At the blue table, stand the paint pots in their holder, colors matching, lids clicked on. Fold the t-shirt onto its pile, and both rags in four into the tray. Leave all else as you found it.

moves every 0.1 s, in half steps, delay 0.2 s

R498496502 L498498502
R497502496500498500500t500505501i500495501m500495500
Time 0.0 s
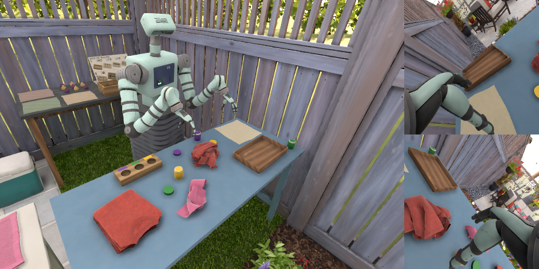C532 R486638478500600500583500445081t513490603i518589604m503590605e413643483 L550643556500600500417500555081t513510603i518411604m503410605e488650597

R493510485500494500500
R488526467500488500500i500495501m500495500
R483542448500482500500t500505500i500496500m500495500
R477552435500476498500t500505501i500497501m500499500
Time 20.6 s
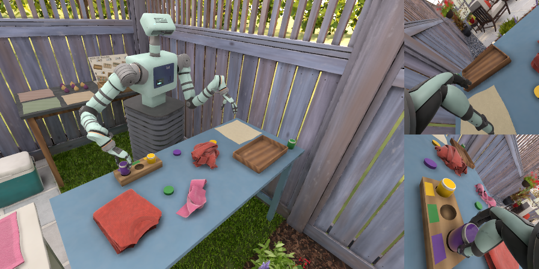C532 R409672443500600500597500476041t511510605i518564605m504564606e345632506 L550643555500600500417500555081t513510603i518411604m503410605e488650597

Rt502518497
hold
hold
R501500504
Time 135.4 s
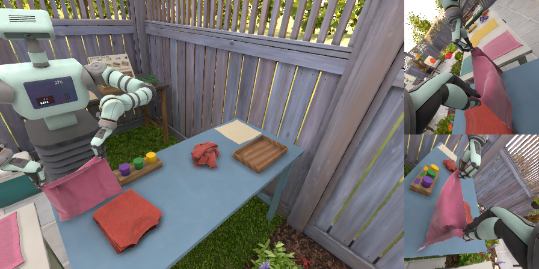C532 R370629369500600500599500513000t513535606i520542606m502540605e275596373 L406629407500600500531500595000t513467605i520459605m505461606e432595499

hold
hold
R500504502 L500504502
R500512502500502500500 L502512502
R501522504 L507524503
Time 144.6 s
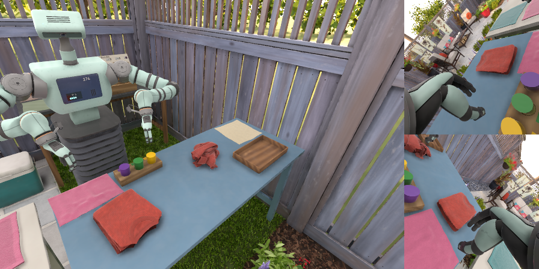C532 R375639405500600501588500453035t513515605i518563605m503563605e283608398 L442639458500600500462500592035t513485604i518437605m504437605e462607549

B508569500
B508570500
B508570500
B508570500
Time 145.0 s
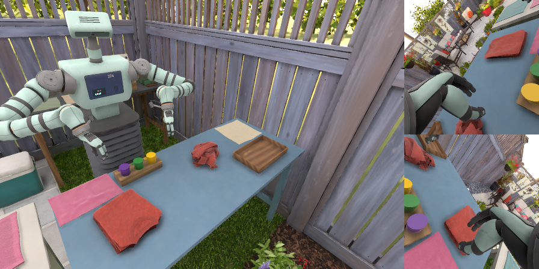C532 R399639422500600500588500453035t513515605i518563605m503563605e307608415 L466639476500600500462500592035t513485604i518437605m504437605e486607566

B508568500
B508565500
B507562500
B506559500
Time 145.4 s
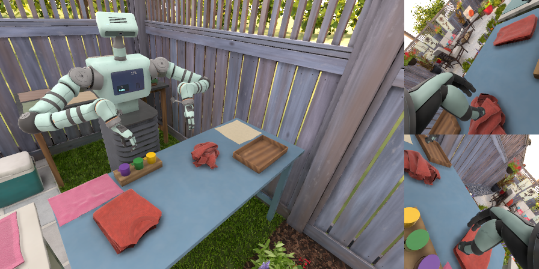C532 R425639440500600500588500453035t513515605i518563605m503563605e332608433 L491639494500600499462500592035t513485604i518437605m504437605e511607584

B506554500
B506548500
B505542500
B504536500
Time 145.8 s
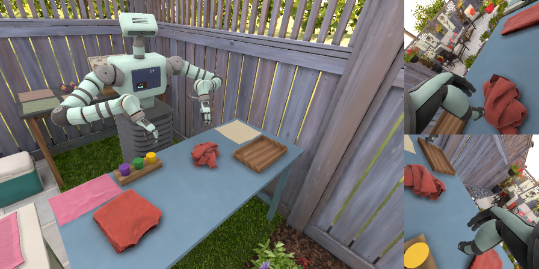C532 R446639456500600500588500453035t513515605i518563605m503563605e353608448 L512639509500600499462500592035t513485604i518437605m504437605e532607599

B503529500
B503521500
B502514500
hold
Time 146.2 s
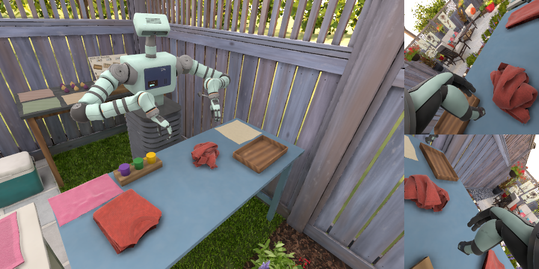C532 R459639465499600500588501453035t513515605i518563605m503563605e367608458 L526640519499600499462500592035t513485604i518437605m504437605e545607608

hold
hold
hold
hold
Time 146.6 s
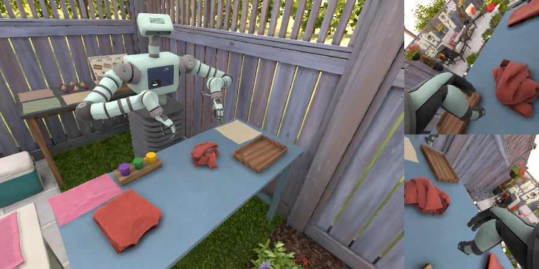C532 R462639467500600500588501453035t513515605i518563605m503563605e370608460 L529639521500600499462500592035t513485604i518437605m504437605e548607610

hold
hold
hold
hold
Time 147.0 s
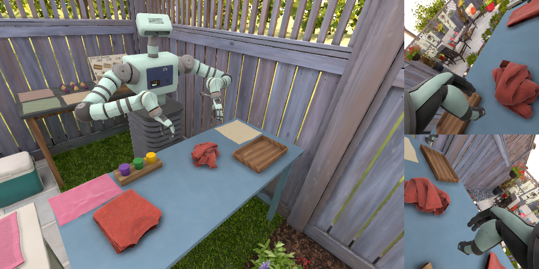C532 R462639467500600500588500453035t513515605i518563605m503563605e370608460 L528639521500600500462500592035t513485604i518437605m504437605e548607611

R504504510497502496500t500499500i500501500m500501501
R512514520494504491500
R524528534489508484500m500501500
R534538547484510478500
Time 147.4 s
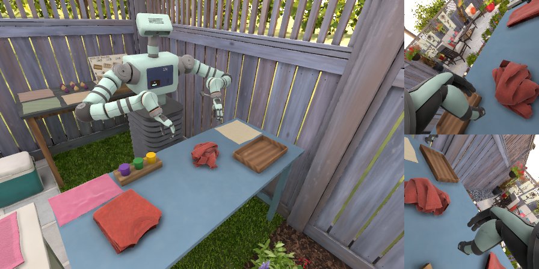C532 R462640467501600500588499453035t513515605i518563605m503563605e370609460 L528639521500600500462500592035t513485604i518437605m504437605e548607611

R540544554482512475500
R540546558481512473500
R540548558481514473500
R542548558481514473500
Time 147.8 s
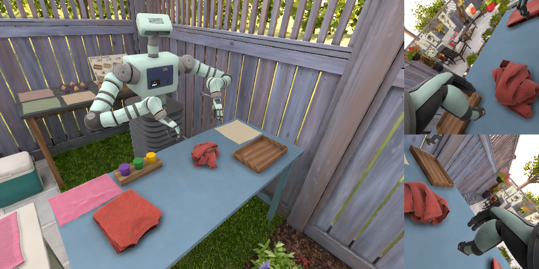C532 R470648476515598489583481448037t513515605i518564605m503564605e375624467 L528639521500600500462500592035t513485604i518437605m504437605e548607611

R542548558479512473500e533564563
R542548556479512473500e532550557
R538548544484512476500e531540552
R533546529486508480500
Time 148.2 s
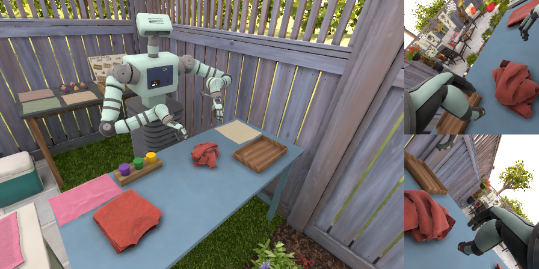C532 R480659488532591473571458444037t513515605i518564605m503564605e382641481 L528639521500600500462500592035t513485604i518437605m504437605e548607610

R526540512492504487500
R520534499
R516530489
R514528486
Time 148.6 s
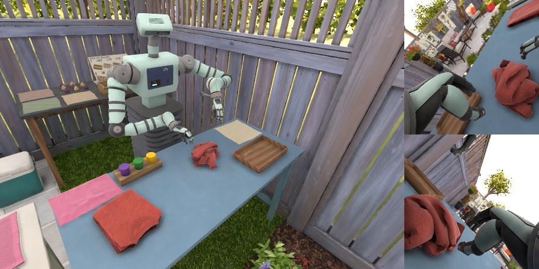C532 R488669494542582461561443445037t513515605i518564605m503564605e388648491 L528639521500600500462500592035t513485604i518437605m504437605e548607610

R510522488
R507512493
hold
hold
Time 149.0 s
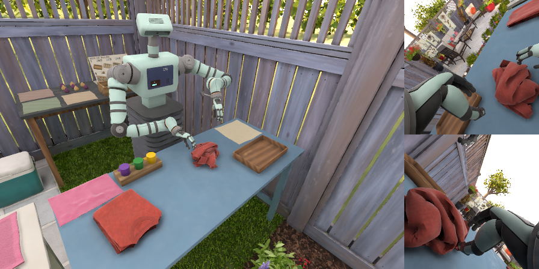C532 R492676492542582461560443445037t513515605i518564605m503564605e391648491 L528639521500600500462500592035t513485604i518437605m504437605e548607611

R498498500
hold
Rt500503500i500497500m500498500
R500498500i500498500m500499500
R500500498t501510499i500494499m500497500
R503504495t500501500i500499500m500499500e509494492
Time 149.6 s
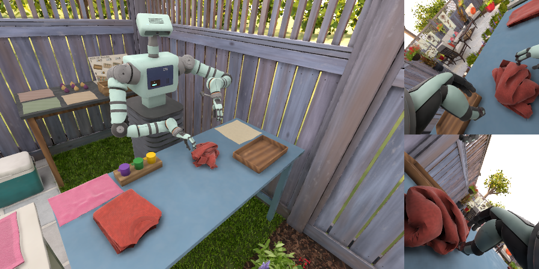C532 R492677491542582462560443445036t513515605i518564605m503564605e391648491 L528639521500600500462500592035t513485604i518437605m504437605e548607611

R505508493t500507499i500495499m500497500
R505510493t500498500i500500501
R507510491t500498500
R507510491i500502500
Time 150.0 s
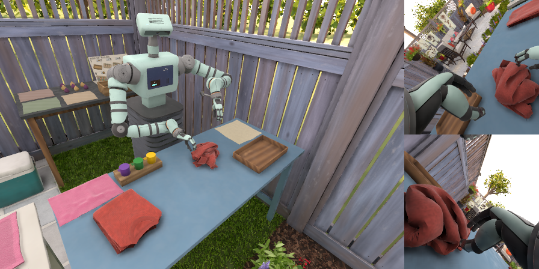C532 R493678490542582462560443445028t513520604i518560605m503562605e392647490 L528639521500600499462500592035t513485604i518437605m504437605e548607611

R505510493
R503506495498500500500
R502502498
hold
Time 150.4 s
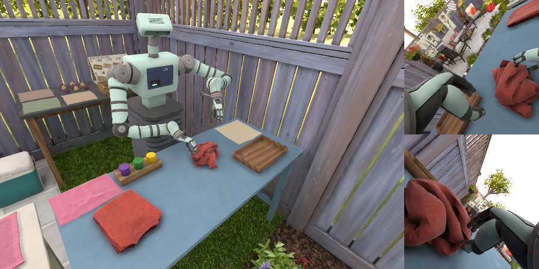C532 R495681488542582462560443445029t513519604i518560605m503560605e394647490 L528639521500600500462500592035t513485604i518437605m504437605e548607611

R498498500
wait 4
R496498499
hold
hold
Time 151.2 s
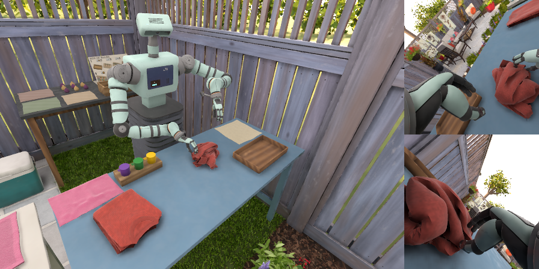C532 R496682488542582461561442445029t513518604i518560605m503560605e394647490 L528639521500600500462500592035t513485604i518437605m504437605e548607611

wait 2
Rt500505500i500496500m500496500
hold
Ri500496500m500495500
Rt500504500i500496500m500495500
Rt500503500i500496500
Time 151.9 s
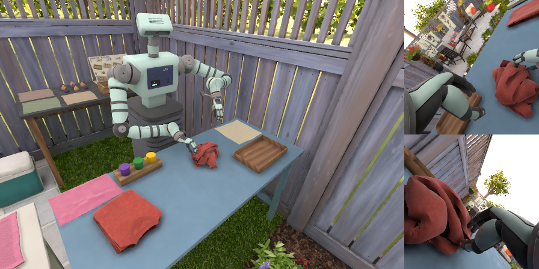C532 R495682488542582461561442445024t513521604i518558605m503557605e394647490 L528639521500600500462500592035t513485604i518437605m504437605e548607611

Rt500503500i500496500m500495500
Rt500503500i500496500m500495500
Rt500504500i500496500m500495500
Ri500496500m500495500
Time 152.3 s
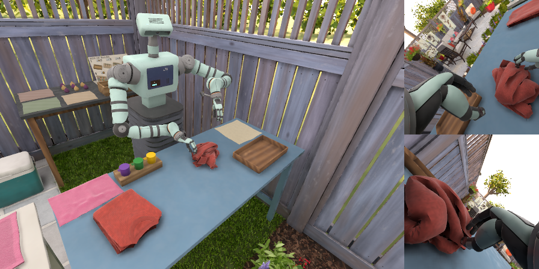C532 R495682488542582461561442445015t513525604i518553605m503552605e394647490 L528639521500600500462500592035t513485604i518437605m504437605e548607611

Rt500504500i500495500m500495500
Rt500504500i500495500m500495500
Rt499504500i500495500m500495500
Rt499504500i500495500m500495500
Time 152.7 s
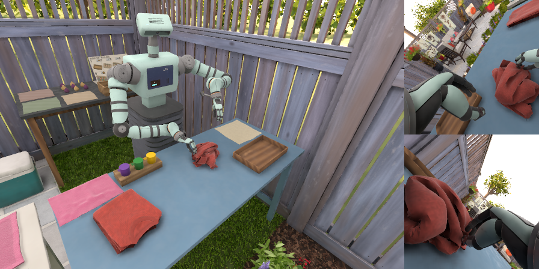C532 R495682488542582461561442445006t513529604i518549605m503546605e394647490 L528639521500600500462500592035t513485604i518437605m504437605e548607611

Rt500505500i500494500m500494500
Rt500506500i500493499
Rt500508499i500493498
Rt501515496i499491497m501494497
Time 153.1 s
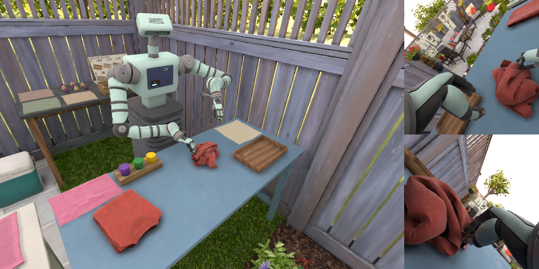C532 R495682488542582461561442445001t512530605i518545606m503542606e394647490 L528639521500600500462500592035t513485604i518437605m504437605e548607611

Rt503525490i498484493m501490494
Rt504533484i496479489m502487492
hold
Ri498481490
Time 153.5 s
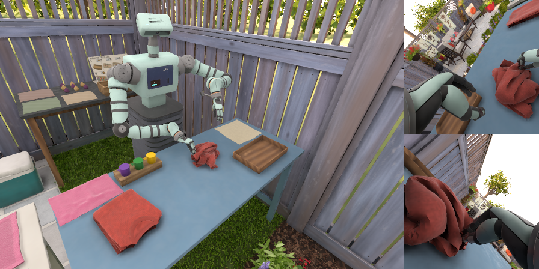C532 R495682488542582461561442445000t512532606i518542605m504541607e394647490 L528639521500600500462500592035t513485604i518437605m504437605e548607611

hold
hold
hold
R498492500502500500500
R498484500502500502500
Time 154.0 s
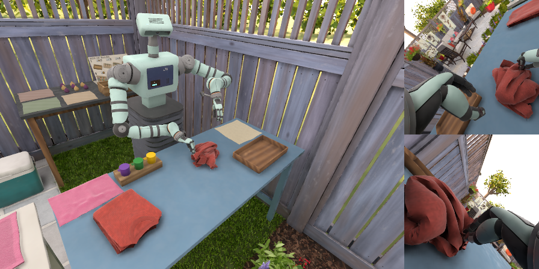C532 R495682488542582461561442445000t512533605i518541605m503540606e394647490 L528639521500600500462500592035t513485604i518437605m504437605e548607611

R498476500503500504500
R500468502505500503500
R500464502505500505500e507492491
R500462500505500505500e508492488
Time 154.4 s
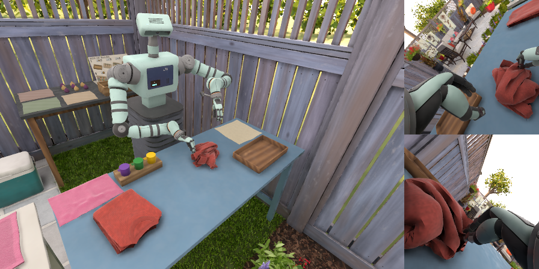C532 R495679488541583462561444444000t512533605i518541605m503540606e394647489 L528639521500600500462500592035t513485604i518437605m504437605e548607611

R500460500505500505500e507494491
R500460500505500505500e507496495
R498462500505500503500e508496497
R498466500505502503500e508496497
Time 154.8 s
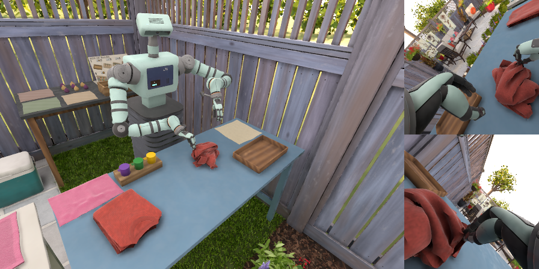C532 R496672488538586466564449442000t512533605i518541605m503540606e395646487 L528640521500600500462500592035t513485604i518437605m504437605e548607611

R498474500e508498499
R500482500500500502500
R498490500
hold
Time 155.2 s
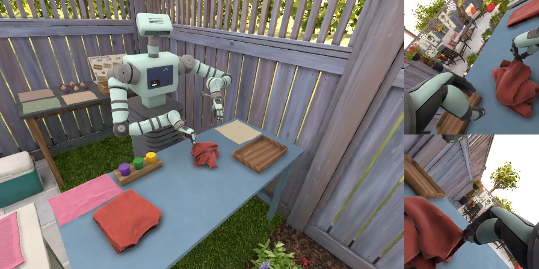C532 R496665488535588468565453440000t512533605i518541605m503540606e396645487 L528639521500600499462500592035t513485604i518437605m504437605e548607611

hold
hold
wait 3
R502484500
R506468499
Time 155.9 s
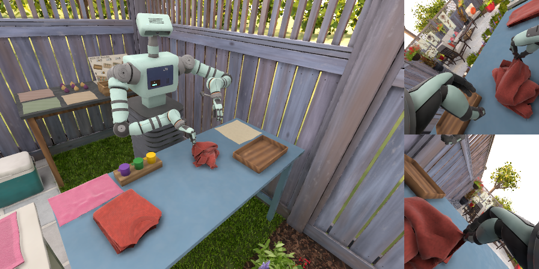C532 R496664488535588468565453440000t512533605i518541605m503540606e396645486 L528639521500600500462500592035t513485604i518437605m504437605e548607611

R510446496
R513428496500500498500e529490493
R517416495e537486492
R517412495498500498500e542486495
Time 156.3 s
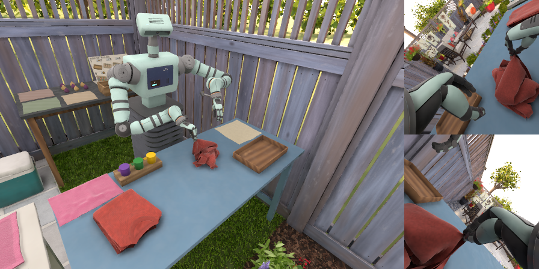C532 R498656487535588468565453440000t512533605i518541605m503540606e398644486 L528639521500600500462500592035t513485604i518437605m504437605e548607611

R517410493498500498500e544484497
R517410493497500496500e546482498
R513410492497500496500e544480497
R509412490495500497500e541478493
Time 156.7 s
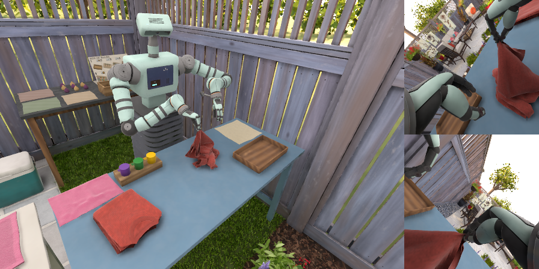C532 R502637485536587467564451441000t512533605i518541605m503540606e407641485 L528639521500600500462500592035t513485604i518437605m504437605e548607611

R502410489493498493500e534476488
R498410486492498489500e526474484
R495412485492498489500e523472482
R493412485490498489500e521468480
